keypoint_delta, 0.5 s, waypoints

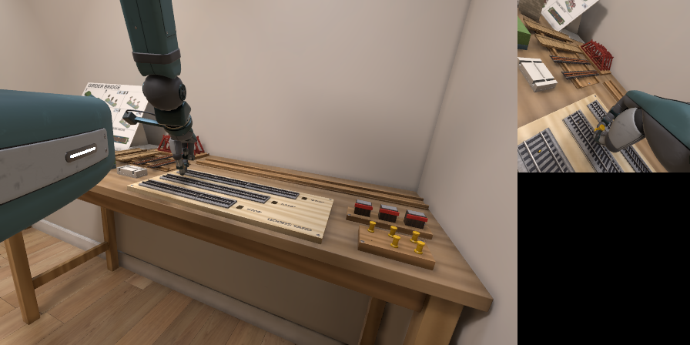R -190 184 621, -1 100 8, 11 -8 99, 0, tips 15 39 123, 16 56 125, 7 45 63. Base. Camera 226, 2 27 96, 100 -8 0

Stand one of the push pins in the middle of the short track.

R501505501500499497500500497t501504500i501495499m500500502 B500500500
